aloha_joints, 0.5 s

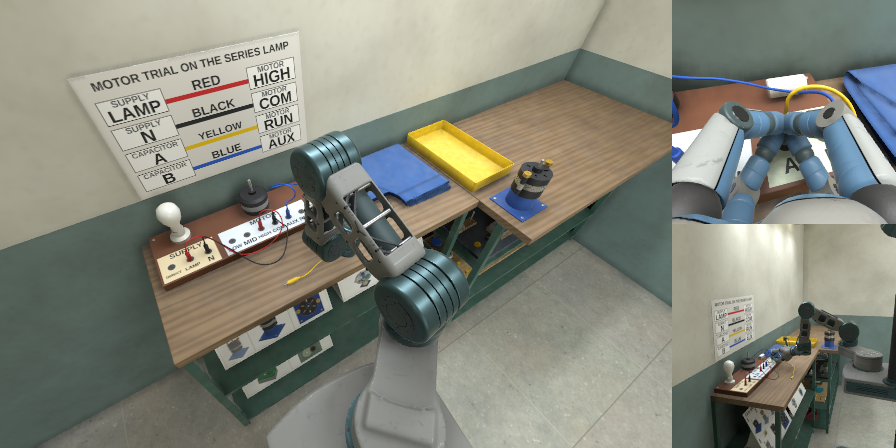R joints 40 -54 56 130 58 -65 -162, 686 -144 67, 94 -13 -32, -32 -67 -67, 3, tips 0 -8 155, 8 0 154, 0 14 157, -12 0 157. Torso joints 579. Base. Camera 11 129 749, 60 -29 -74, -44 -90 0
[0.704, -0.946, 0.985, 2.266, 1.007, -1.140, -2.836, 0.02, 0.000, -0.008, 0.155, 0.008, 0.000, 0.154, 0.000, 0.014, 0.157, -0.012, 0.000, 0.157, 0.579, 0.000, 0.000, 0.000]

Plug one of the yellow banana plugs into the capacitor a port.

[0.716, -0.965, 1.008, 2.253, 1.030, -1.139, -2.809, 0.00, 0.000, 0.003, 0.148, -0.008, 0.000, 0.143, 0.000, -0.010, 0.143, 0.012, 0.000, 0.142, 0.579, 0.000, 0.000, 0.000]
